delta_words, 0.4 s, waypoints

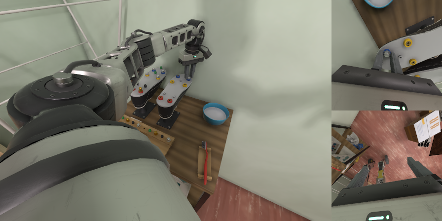R 431 267 -131, 0 100 0, 53 0 -85, 110. L 118 352 619, 0 100 0, -91 0 -43, 20. Base. Head 58 44. Camera 530, 0 70 72, 100 0 0

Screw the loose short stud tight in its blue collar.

L near 1 ccw 43 B500500500
